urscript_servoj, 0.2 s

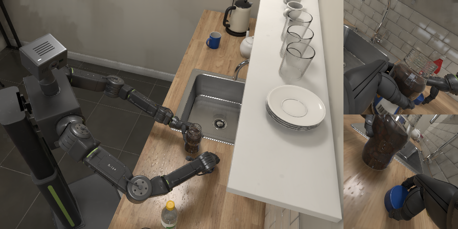R joints 49 60 -47 72 89 -56 -32, 585 -415 20, 0 0 -100, 86 50 0, 58, tips 13 8 105, 17 78 105, 3 79 105, -11 73 102, -23 74 92. L joints 63 -8 -84 52 6 -5 138, 581 -285 81, -8 -96 -26, -100 9 0, 71, tips 12 1 105, 17 -86 105, 3 -80 106, -10 -79 102, -23 -81 89. Torso joints 759. Camera 60 -933 1184, 34 57 -75, 88 -48 4
servoj([0.8577, 1.0556, -0.8289, 1.2507, 1.5546, -0.9799, -0.5603]) # right
rq_move(71) # right
set_thumb([0.013, 0.008, 0.105]) # right
set_index([0.017, 0.078, 0.105]) # right
set_middle([0.003, 0.079, 0.105]) # right
set_ring([-0.011, 0.073, 0.102]) # right
set_little([-0.023, 0.074, 0.092]) # right
servoj([1.0985, -0.1458, -1.4739, 0.9162, 0.1111, -0.0942, 2.4089]) # left
rq_move(32) # left
set_thumb([0.012, 0.001, 0.105]) # left
set_index([0.017, -0.086, 0.105]) # left
set_middle([0.003, -0.080, 0.106]) # left
set_ring([-0.010, -0.079, 0.102]) # left
set_little([-0.023, -0.081, 0.089]) # left
set_torso([0.759])

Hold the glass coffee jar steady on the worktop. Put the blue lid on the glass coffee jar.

servoj([0.8798, 1.0556, -0.8197, 1.2421, 1.5784, -1.0235, -0.6056]) # right
rq_move(118) # right
set_thumb([0.014, 0.046, 0.095]) # right
set_index([0.017, 0.055, 0.104]) # right
set_middle([0.004, 0.065, 0.104]) # right
set_ring([-0.011, 0.067, 0.102]) # right
servoj([1.1012, -0.1463, -1.4799, 0.9151, 0.1166, -0.0928, 2.4118]) # left
rq_move(79) # left
set_thumb([0.013, -0.034, 0.103]) # left
set_index([0.017, -0.069, 0.108]) # left
set_middle([0.003, -0.066, 0.104]) # left
set_ring([-0.010, -0.071, 0.102]) # left
